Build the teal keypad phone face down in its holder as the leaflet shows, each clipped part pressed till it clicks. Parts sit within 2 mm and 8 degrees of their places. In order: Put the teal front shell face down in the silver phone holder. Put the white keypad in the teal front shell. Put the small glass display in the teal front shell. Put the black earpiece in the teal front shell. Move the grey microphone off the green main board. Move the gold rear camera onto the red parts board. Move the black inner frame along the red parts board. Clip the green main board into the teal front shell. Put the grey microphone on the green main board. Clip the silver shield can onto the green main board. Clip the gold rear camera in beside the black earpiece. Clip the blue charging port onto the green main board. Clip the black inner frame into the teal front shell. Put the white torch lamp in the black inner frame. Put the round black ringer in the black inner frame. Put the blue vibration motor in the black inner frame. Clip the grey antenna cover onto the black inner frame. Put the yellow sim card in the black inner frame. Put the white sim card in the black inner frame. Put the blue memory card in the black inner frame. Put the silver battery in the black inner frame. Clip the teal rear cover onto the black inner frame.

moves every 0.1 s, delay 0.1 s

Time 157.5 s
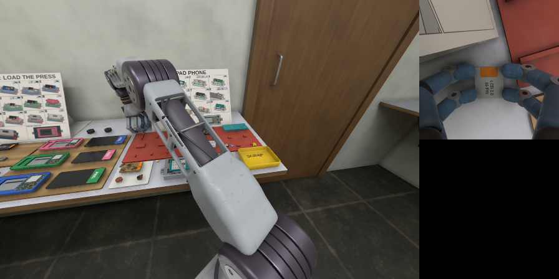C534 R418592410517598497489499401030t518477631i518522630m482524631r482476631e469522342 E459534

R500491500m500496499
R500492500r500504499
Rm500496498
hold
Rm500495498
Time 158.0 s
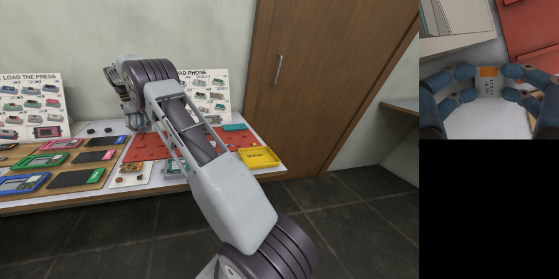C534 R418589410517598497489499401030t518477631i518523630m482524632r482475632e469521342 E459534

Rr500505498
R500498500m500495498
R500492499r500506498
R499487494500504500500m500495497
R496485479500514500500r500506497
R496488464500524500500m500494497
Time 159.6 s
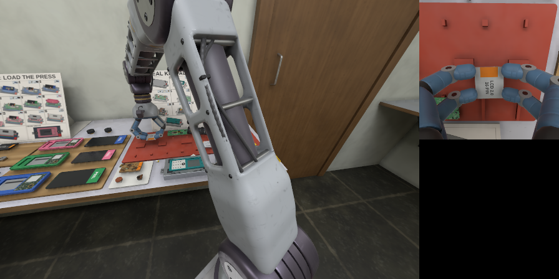C534 R444583377501599484401499487030t518477631i518523630m482525631r482476631e496487317 E459534

R543499476499542499500r500509496
R542500474500542499500
R541500471500542499500m500490496
R541499467500542500500
R542499464500542500500
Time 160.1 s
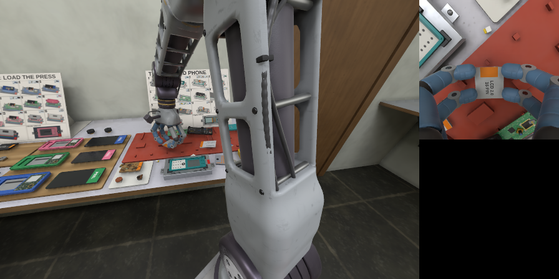C534 R465583364490599487418499557030t518477631i518523630m482525631r482476631e514477301 E459534

R541499463500541499500m500489495r500510496
R538500464500536499500
R533501468500530499500
R525503476500521500500
R515505486499513500500m500488495
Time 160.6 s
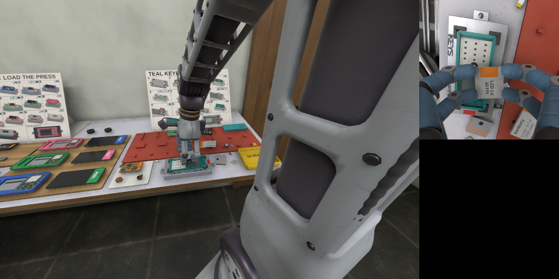C534 R485583347484599496471499596030t518477631i518523630m482525631r482476631e528473276 E459534

R507504494r500511496
hold
R500500500500500499500
Rm500488494
Rm500487494r500512495
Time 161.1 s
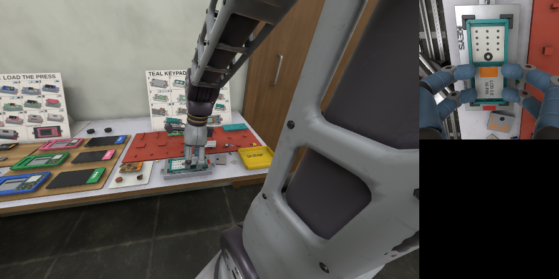C534 R489584343484599497482500598030t518477631i518523630m482524631r482476631e531473271 E459534

hold
R500502500499500501500
R500504500499500502500r500513494
R500505500499500502500m500487494
R500504499
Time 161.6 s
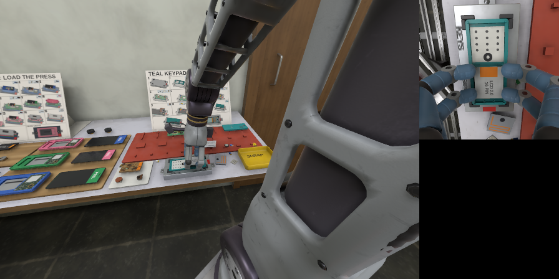C534 R489585343483598497482500598030t518477631i518523630m482524631r482475631e530473272 E459534

R500503500m500486494r500514494
hold
Rr500514494
hold
Rr500515493
Rm500485494
R500500500
Rt500497500i500503500m500488494r500512493
Rt500494500i500507500m500492494r500508494
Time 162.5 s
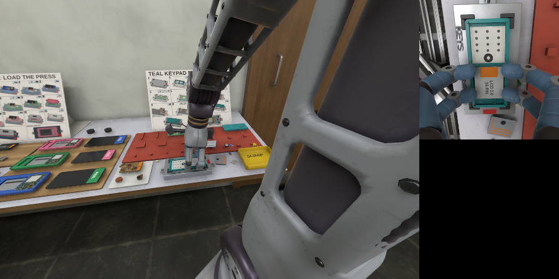C534 R489586343482598496482501598030t518477631i518523630m482524631r482476631e530473273 E459534

Rt500494500m500494495r500507494
Rm500495495r500506495
Ri500502500r500505496
Rm500496497r500504498
Rm500497498r500503498
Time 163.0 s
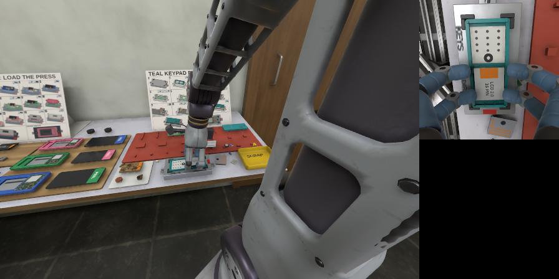C534 R488586343482598496482501598043t518470631i518529630m482525628r482475628e530473273 E459534

Rm500498499r500502499
Rm500499500r500501500
Rm500499501r500500501
Rm500500501r500499501
Rm500501501r500498501
Rm500504502r500496502
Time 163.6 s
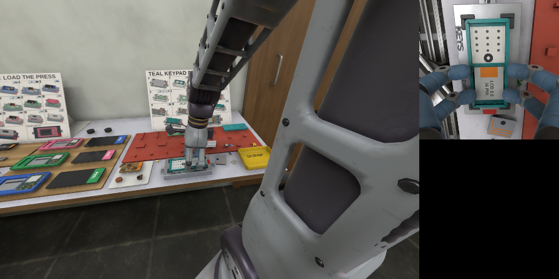C534 R488586343482598496482501598043t518470631i518530630m482525629r482475628e530473273 E459534

Rm500505502r500496502
hold
Rt500503500m500500501r500500501
R498496500t500506500i500496500m500495500r500504500
R494490500t500509500i500493500m500492500r500508500
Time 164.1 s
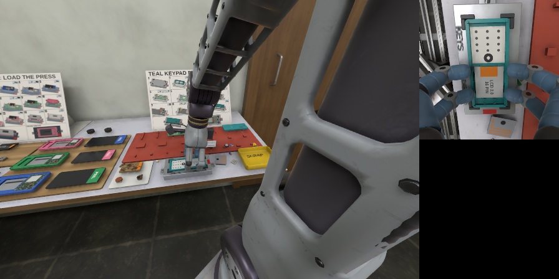C534 R489586343482598496482501598043t518471631i518530630m482529630r482471631e530473273 E459534

R480489500500502501500t500510500i500490500m500490500r500511500
R463493501500503502500t500508500i500489500m500495500r500507500
R445498501500505503500t500505500i500495500m500495500r500505500
R435499501500506504500t500498500i500495500m500496500r500504500
R429500501500507504500t500499500
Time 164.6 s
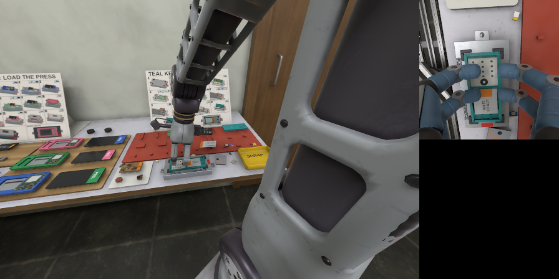C534 R475582343480598497486500599018t518484631i518518630m482519631r482482631e529473275 E459534

R428500501500507505500t500497500i500499500m500499500r500501500
R427501501500507505500t500503499i500495498m500495498r500505498
R428500502500507506500t500502500i500499500m500499500r500501500
R432503502500506505500t500503499i500497499m500497499r500503499
R440505501500505504500t500501500i500502501m500502501r500498501
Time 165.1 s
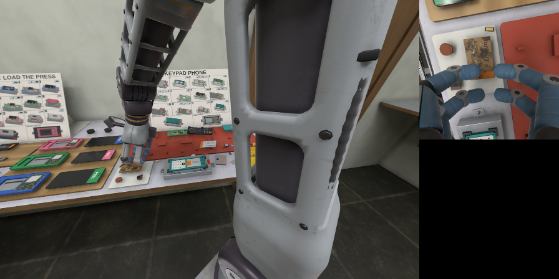C534 R439582344474596500498499600014t518483630i518514630m482514630r482486630e515475288 E459534

R456510500500504503500
R474514501
R489512501500501502500
R496507501
hold
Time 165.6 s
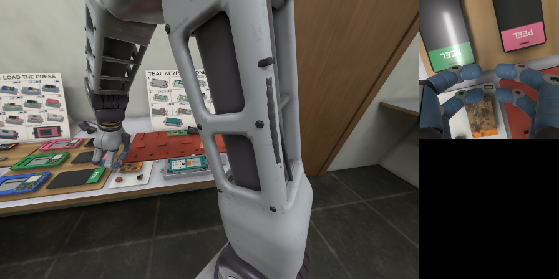C534 R420587344470595502504500600015t518484630i518515630m482515630r482485631e503478295 E459534

hold
hold
hold
R501502500
R501505500
R500507500
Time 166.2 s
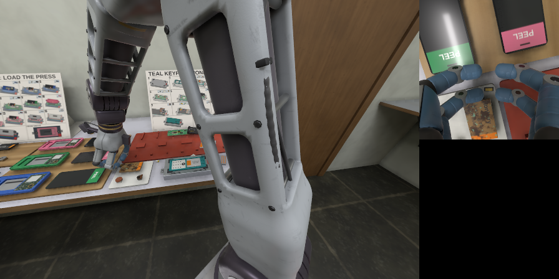C534 R420588344469595502504499600015t518484630i518515630m482516631r482485631e502478295 E459534

R500507500
R500505500
R500503500
hold
hold
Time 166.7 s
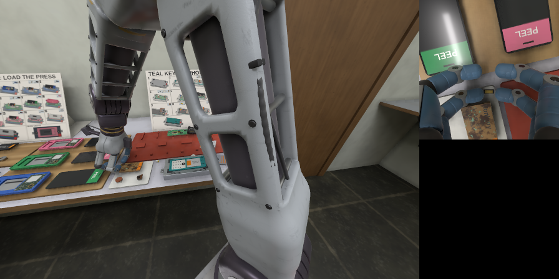C534 R420590344469595502504499600015t518484630i518515630m482516631r482485631e501479296 E459534

Rt500503500i500498500m500498500r500503500
Rt500505500i500495500m500495500r500505500
Rt500505500r500505500
Rt500504500i500495500m500495500r500505500
Rt500503500i500495500m500500499r500500499
Rt500503500i500495500m500500499r500500499
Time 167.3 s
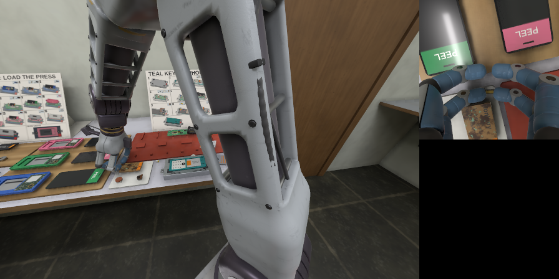C534 R420590344469595502504499600005t518490630i518511630m482513631r482488631e501479296 E459534

Rt500503500i500495500
Rt500504500
Rt500499499i500499499m500499499r500501499
Rt500500498i500497497m500496498r500504498
hold
Rt500503499i500495498m500494498r500506498
Rt500501500i500498499m500496498r500504498
Rt500501500r500504498
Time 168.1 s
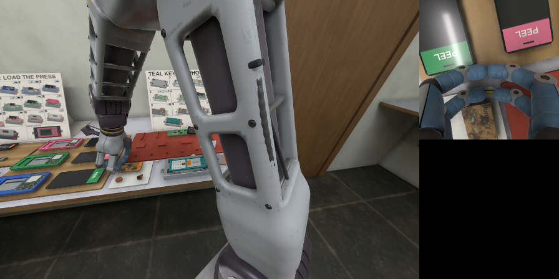C534 R420590344469595502504499600000t518492630i518505630m482513631r482488631e501479296 E459534

Ri500498499m500496498
hold
R500499500
R500497500
R500493500
R500491500
R500492500
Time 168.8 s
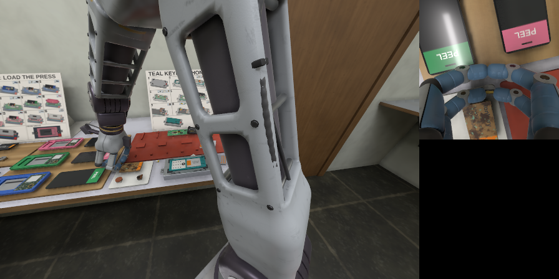C534 R420588344469595502504499600000t518492630i518505630m482513631r482488631e502478295 E459534

hold
hold
hold
R501493500500499500500
R505487500500495500500
R517486501500483500500
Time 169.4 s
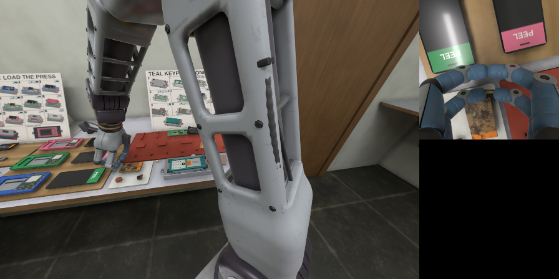C534 R420586344469595501503500600000t518492630i518505630m482513631r482488631e503478295 E459534

R530491502499470500500
R538495502499462500500
R539498502500459500500
R537500502500457500500
R535500502500457500500
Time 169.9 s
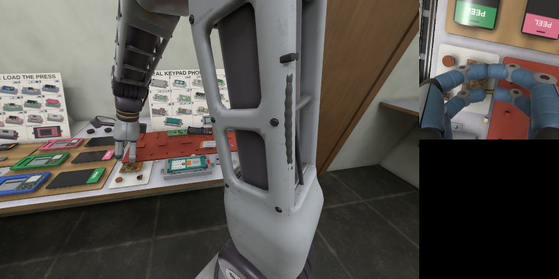C534 R432582345471595488462500592000t518492630i518505630m482513631r482488631e509477295 E459534

R534501502500457500500
R533501501500457499500
R532500501499457499500
R531500501499457499500
R531500501500457500500
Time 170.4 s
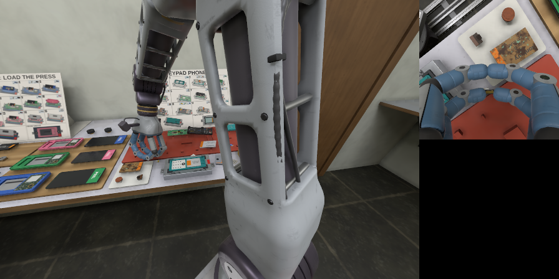C534 R451582345488595471406499535000t518492630i518505630m482513631r482488631e510477298 E459534

R530500500500457500500
R530500500500458499500
R530501500500458499500
R531500499500457499500
R532500499500457499500
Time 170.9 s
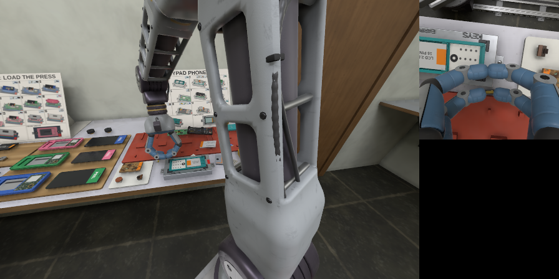C534 R468582345511595470407499463000t518492630i518505630m482513631r482488631e511477298 E459534

R533500499500457499500
R534500499500458500500
R535499499500458500500
R537500499501458500500
R538500499501458499500
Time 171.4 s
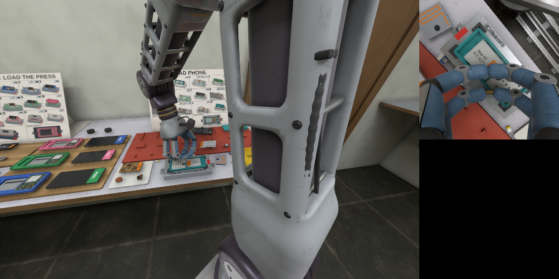C534 R485582345528595485457499410000t518492630i518505630m482513631r482488631e517475290 E459534

R538500499500461499500
R531502499500469499500
R522505499500479500500
R511504500500489500500
R504502500
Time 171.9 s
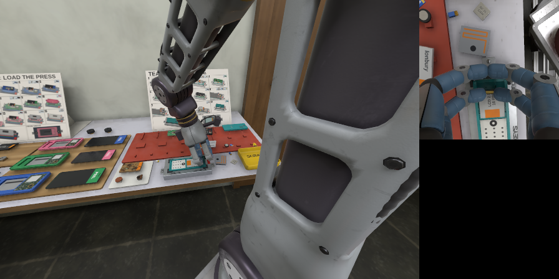C534 R502583345531595504514499401000t518492630i518505630m482513631r482488631e527473278 E459534

hold
hold
hold
R500501500
R499503501501500500500
R499505501
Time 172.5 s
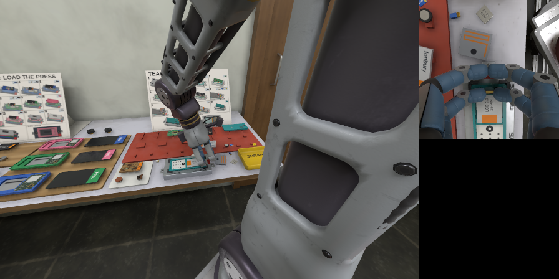C534 R503584345531595505518499402000t518492630i518505630m482513631r482488631e528473277 E459534

R500505501
R500504500
hold
hold
hold
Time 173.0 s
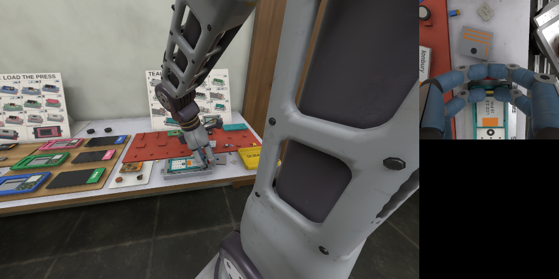C534 R503586346531595506518500402000t518492630i518505630m482513631r482488631e527473278 E459534

Ri500499499
Rt500498500i500503500m500499499r500501499
Rt500494501i500508501m500501500r500498500
Rt500493501i500509501m500502500r500497500
Rm500503500r500497500
Ri500504500r500497500
Rm500503500
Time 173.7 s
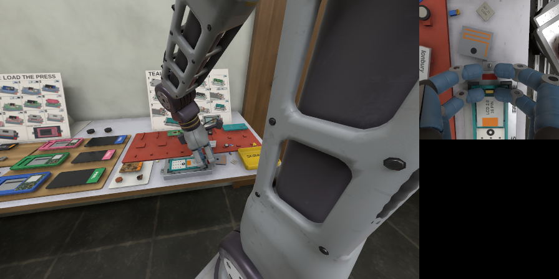C534 R503586346531595506518500402013t518485631i518514631m482514630r482485631e527473278 E459534

Rm500501500
Rr500501500
Rr500501500
Rm500499500
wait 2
R498495503500502501500i500499500
R494490509500507502500t500503498i500496498m500497498r500503498
R484491522500517504500t500501500i500498500m500499500r500501500
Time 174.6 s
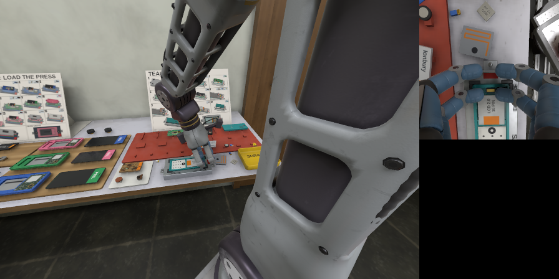C534 R502584346531595505516500401014t518485631i518515631m482515630r482485630e527473278 E459534

R474495536500528506500t500501499i500498499m500498499r500502499
R468499545500537508500t500500501i500501501m500500501r500500501
R467499547502542510500
R468500545504544510500
R468500544506544509500
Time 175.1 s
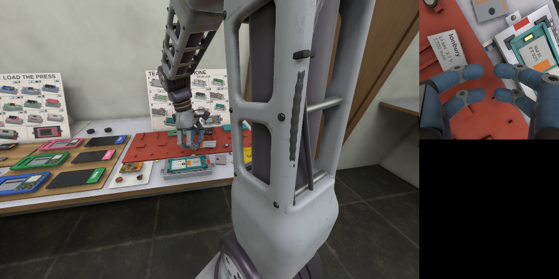C534 R488582365517598492460500408011t518486631i518514631m482514630r482486630e518475295 E459534

R468501543507544508500
R469500543508545508500
R468500543509545506500
R467500544510544505500
R466501543510541503500
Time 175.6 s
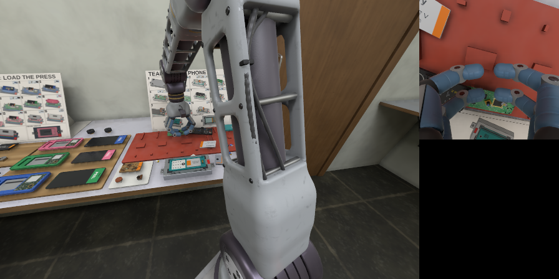C534 R471582387501600499407500463011t518486631i518514631m482514630r482486630e511481310 E459534

R469502541509536502500
R476508530507526501500
R486511518505516501500
R494508508503508500500
hold
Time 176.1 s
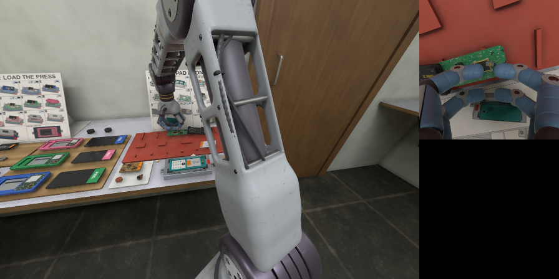C534 R459585403501599510401500510011t518486631i518514631m482514630r482486630e503487321 E459534

R500501500500500500500
hold
hold
R500501500
R500503499
R500505499
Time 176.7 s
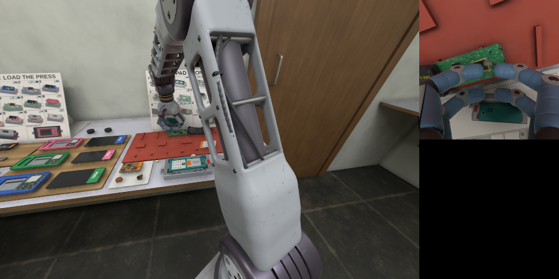C534 R459586403501599510401500511011t518486631i518514631m482514630r482486630e502487321 E459534

R500506499
R500506500
R500505500
R500503500
hold
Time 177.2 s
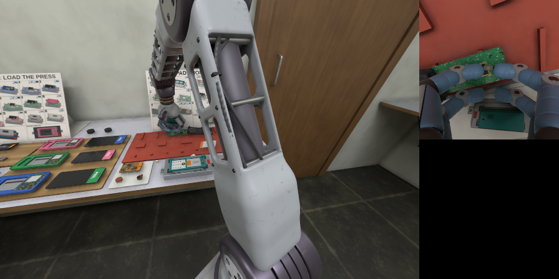C534 R459589403501599510401500511011t518486631i518514631m482514630r482486630e502488322 E459534

Rt500501500i500499500
Rt500504500i500496500m500496500r500504500
Rt500505500i500495500m500495500r500505500
Rt500505500i500495500m500495500r500505500
Rt500500499i500499499m500495500r500505500
Rt500499499i500499499m500495500r500505500
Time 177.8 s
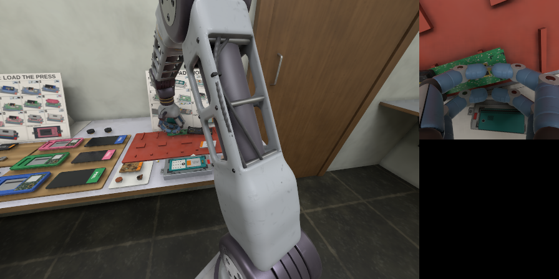C534 R459589403501599510401500511006t518490632i518512632m482510630r482490631e501488322 E459534

Rt500501499i500498499m500498500r500502500
Rt500504498i500495498m500498498r500502498
Rt500506497i500492496m500495496r500505496
Rt500507496i500489494m500493495r500507495
hold
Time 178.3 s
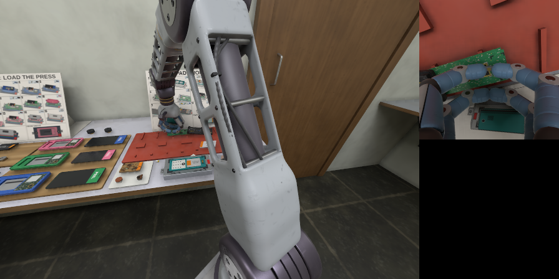C534 R459589403501599510401500511006t518490631i518512632m482507630r482494630e501488322 E459534

hold
R500498500
R500496500
R500493500
R500491500
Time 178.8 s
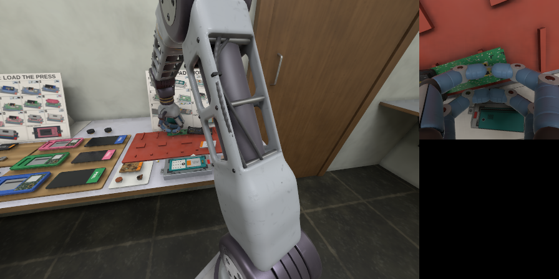C534 R459588403501599510401500511006t518489632i518511631m482506629r482494629e502488322 E459534

R500493500
hold
hold
R504497497
R510494492
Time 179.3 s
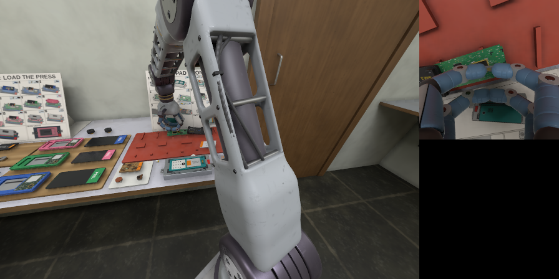C534 R459586403501599510401500511006t518489632i518511631m482506629r482494629e502487321 E459534

R521494483
R531497474
R538500468
R537503469
R527507477
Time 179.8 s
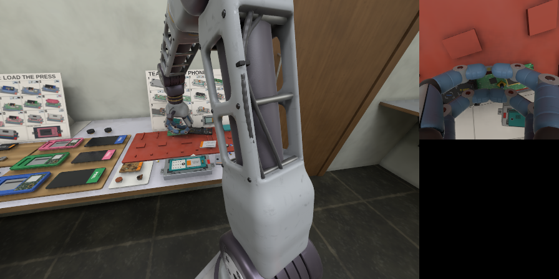C534 R473584392500599511401499511006t518489632i518511631m482506629r482494629e510481311 E459534

R516511486
R507511494
R503508498
R500505500
R500504500
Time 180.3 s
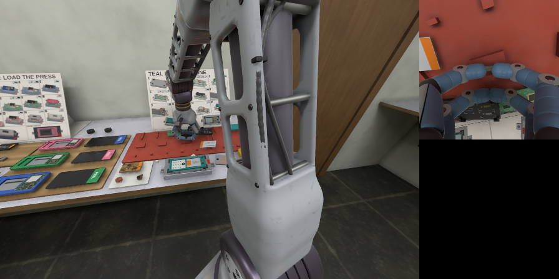C534 R479589386501599510401500511006t518489632i518511631m482506629r482494629e514479307 E459534

hold
R500501500
hold
hold
Rt500504497i500494497m500497498r500503498
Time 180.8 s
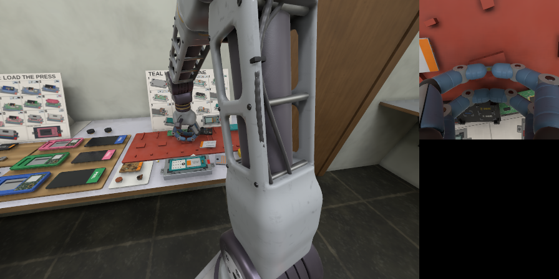C534 R479589386501599510401500511006t518489631i518511631m482506629r482494629e513479307 E459534

Rt500501500i500499500m500499500r500501500
Rt500499500i500501500m500501500r500499500
hold
Rt500498500i500502500m500501500r500499500
Rt500497500i500503500m500504500r500495500
Rt500497499i500503499m500506500r500494500
Ri500501499m500505501r500495501
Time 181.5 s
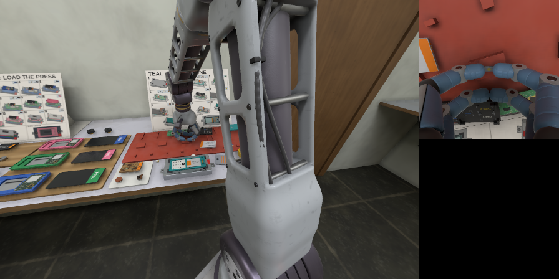C534 R479589386501599510401500511010t518487632i518513632m482508630r482492630e513479307 E459534

Rt500500499r500497501
hold
Rm500501500
Rm500501500
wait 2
R499493501499501500500
R496488503498505500500
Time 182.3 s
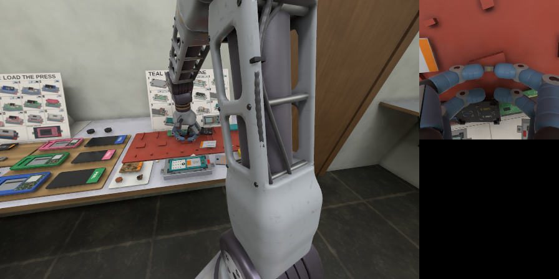C534 R479589386501599510401500511012t518486630i518514631m482514630r482487630e513479307 E459534

R487487510495517501500
R476491518491529503500
R471495522489537505500
R471499522490537505500
R477503518492530505500
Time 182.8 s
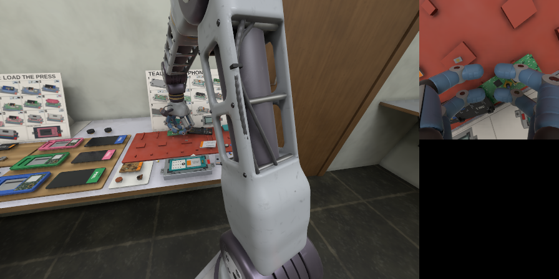C534 R469584393498600498414499551012t518486630i518514631m482514630r482487630e509483315 E459534

R483506512495520504500
R492504506498510503500
hold
hold
R500500500500500500500
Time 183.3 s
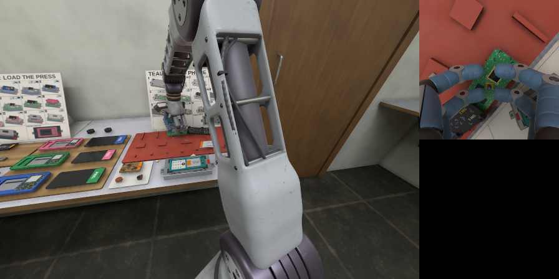C534 R463586397492599493429500570012t518486630i518514631m482514630r482487630e505488324 E459534

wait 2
R500501500
R500504500500499500500
R500506500
R500506500500499500500
R500506500
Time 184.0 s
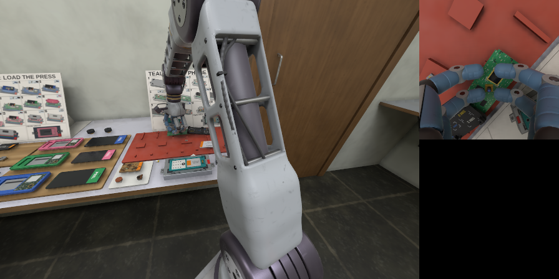C534 R463587397492599492428500570012t518486630i518514631m482514630r482487630e505488324 E459534

R500505500
R500503500
R500501500
Ri500499500m500499500r500501500
Rt500504500i500496500m500496500r500504500
Rt500505500i500495500m500495500r500505500
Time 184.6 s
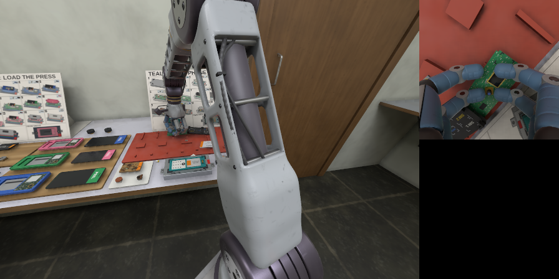C534 R463589397492599493428500569012t518486630i518514631m482514630r482487630e505488325 E459534

Ri500495500m500495500r500505500
Rt500504500i500495500m500499500r500501500
Rt500503500i500495500m500500499r500500499
Rt500503500i500495500
Rt500499500i500499499m500497499r500503499
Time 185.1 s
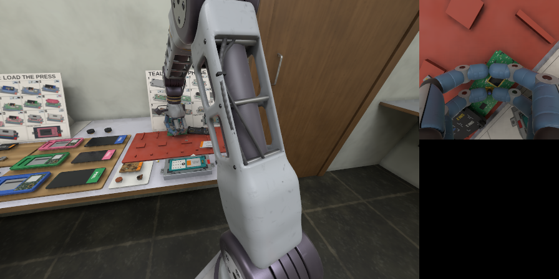C534 R463589397492599493428500569000t518493630i518507631m482512631r482489631e505488325 E459534

Rt500500499i500497497m500495498r500505498
hold
Rt500502498i500496497m500493497r500506497
Rt500501499i500498499m500495498r500505498
hold
R500498500
R500495500
R500492500
R500491500
hold
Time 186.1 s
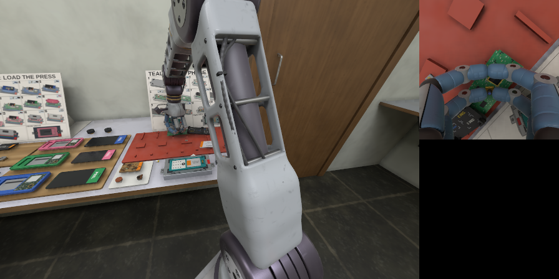C534 R463587397492599493428500569000t518492630i518506630m482511631r482489631e505488324 E459534

hold
hold
R497496495
R493493489
R485493476
